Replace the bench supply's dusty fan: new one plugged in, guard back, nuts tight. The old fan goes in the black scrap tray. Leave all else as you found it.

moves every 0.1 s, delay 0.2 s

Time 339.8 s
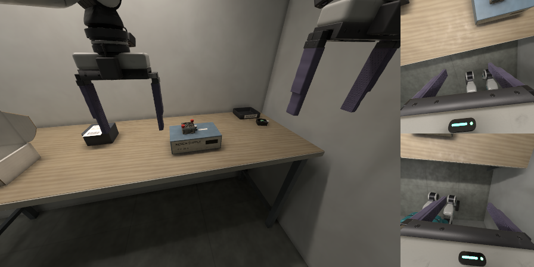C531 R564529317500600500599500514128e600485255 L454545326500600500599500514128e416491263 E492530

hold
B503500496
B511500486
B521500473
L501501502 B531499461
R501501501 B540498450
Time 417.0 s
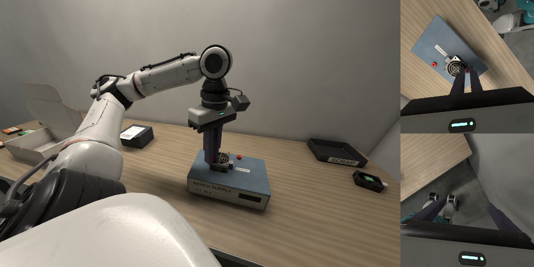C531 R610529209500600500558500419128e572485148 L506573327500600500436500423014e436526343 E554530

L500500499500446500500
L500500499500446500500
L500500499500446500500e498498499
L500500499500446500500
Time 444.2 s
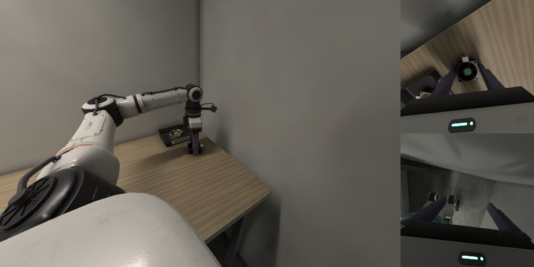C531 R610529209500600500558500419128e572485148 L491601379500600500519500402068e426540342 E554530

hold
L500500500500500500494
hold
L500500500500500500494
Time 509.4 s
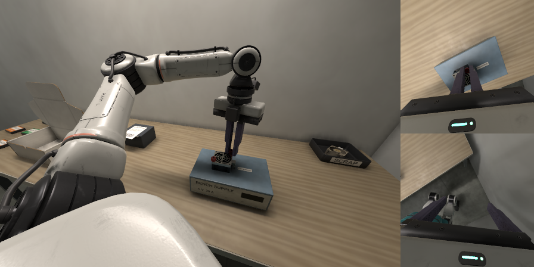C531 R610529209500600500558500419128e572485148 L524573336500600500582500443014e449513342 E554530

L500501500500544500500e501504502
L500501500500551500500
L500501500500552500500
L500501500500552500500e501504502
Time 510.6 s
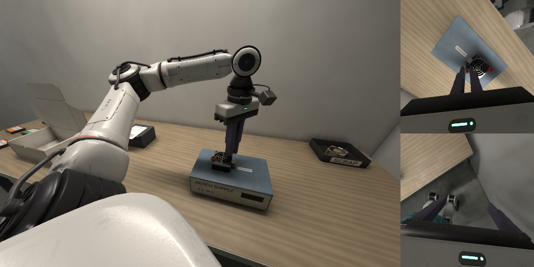C531 R610529209500600500558500419128e572485148 L524573336500600500408500461014e451520344 E554530

L500501501500552500500e500503501
L500501501500552500500
L500501501500552500500
L500501501500552500500e501504501
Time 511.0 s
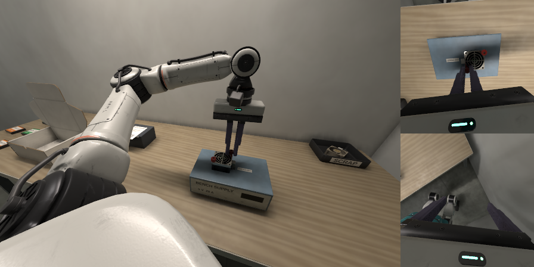C531 R610529209500600500558500419128e572485148 L524573336500600500408500539014e451522345 E554530

L501501501501552500500
L501501501501552500500
L501501501500549500500e501503501
L501501501500530500500
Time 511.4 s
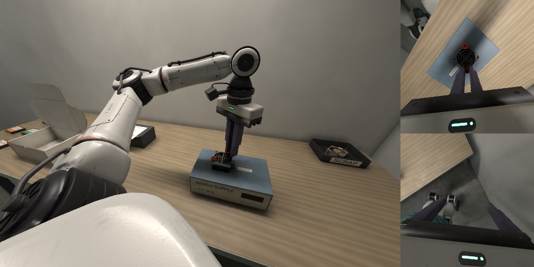C531 R610529209500600500558500419128e572485148 L524573336500600500464500593014e451524346 E554530

L501500501501510500500
hold
hold
L501500501500500500511
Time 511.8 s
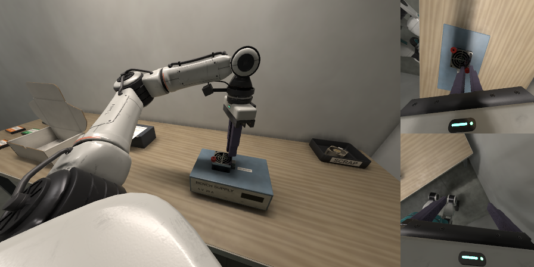C531 R610529209500600500558500419128e572485148 L524573336500600500491500600014e451524346 E554530

hold
hold
hold
L500500500501486500500
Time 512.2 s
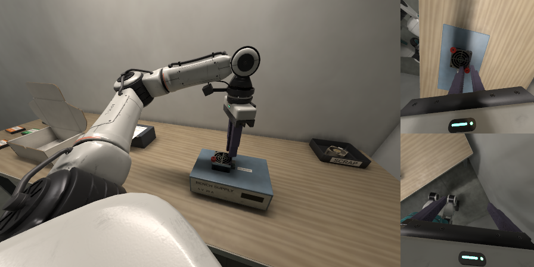C531 R610529209500600500558500419128e572485148 L524573336500600500492500600025e452524346 E554530

L500500500501463500500e498496499
L500500500500447500500
L500500499500443500500
L500500500500442500500e498494498
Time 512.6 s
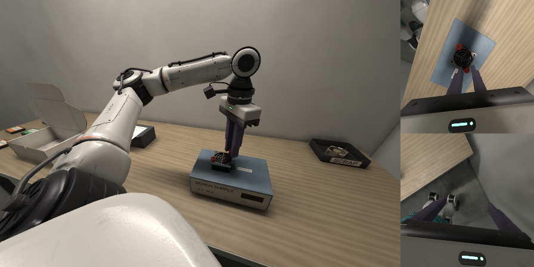C531 R610529209500600500558500419128e572485148 L524573336500600500446500584025e451523346 E554530

L500500500500442500500
L500499500500442500500
L500500500500443500500e498495498
L500500500500443500500
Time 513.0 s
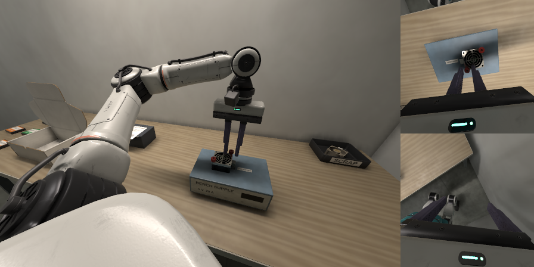C531 R610529209500600500558500419128e572485148 L524573336500600500401500511025e451521345 E554530

L500500499500442500500
L500500500500442500500e499494498
L500500500500442500500
L500500500500442500500
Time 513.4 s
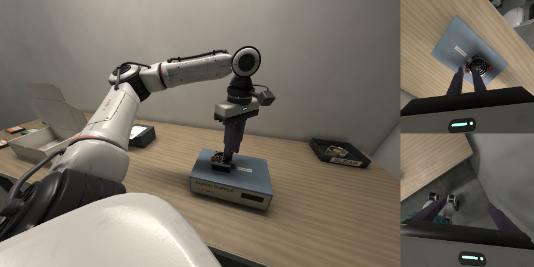C531 R610529209500600500558500419128e572485148 L524573336500600500429500430025e450519344 E554530

L500500500500443500500e499493497
L500500500500443500500
L500500500500442500500
L500500500499442500500e499494497
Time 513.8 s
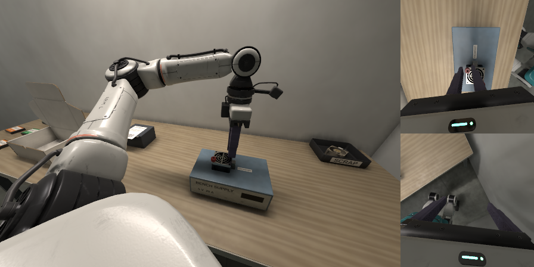C531 R610529209500600500558500419128e572485148 L524573336500600500509500400025e450516343 E554530

L500500500500442500500
L500499500500442500500
L500500500500443500500e498493497
L500500500500443500500
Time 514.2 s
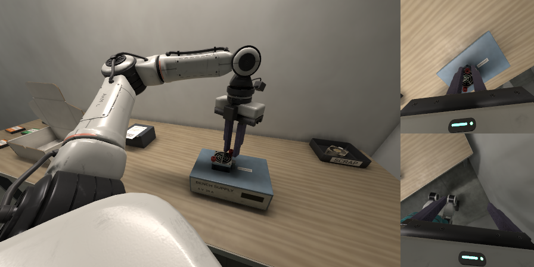C531 R610528209500600500558500419128e572485148 L524572336500600500583500445025e449514342 E554530

L500500499500442500500e498492496
L500500500500442500500
L500500500500443500500
L500500500500442499500e499501501
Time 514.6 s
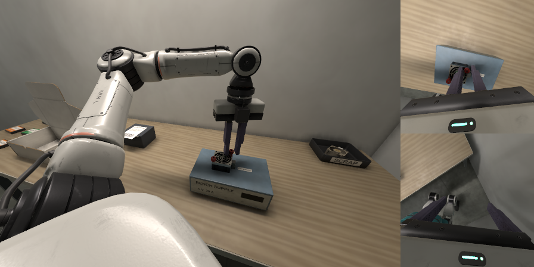C531 R610529209500600500558500419128e572485148 L524573336500600500595500530025e449510340 E554530

L500500500500442499500
L500500500500456500500
L500500500500479500500
hold
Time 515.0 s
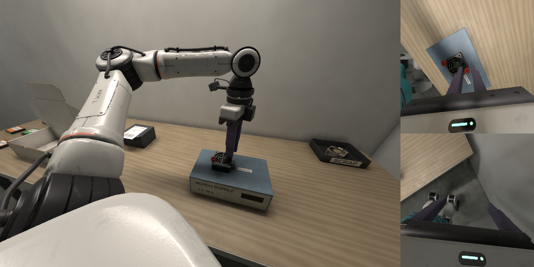C531 R610529209500600500558500419128e572485148 L524573336500600500545500589025e449510340 E554530

hold
hold
L500500500500501500475
hold
hold
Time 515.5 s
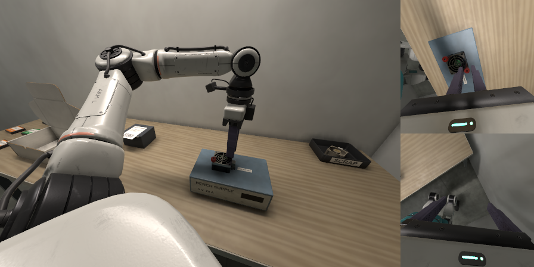C531 R610529209500600500558500419128e572485148 L524573336500600500540499591025e448510340 E554530

hold
hold
hold
L501500500500512500500
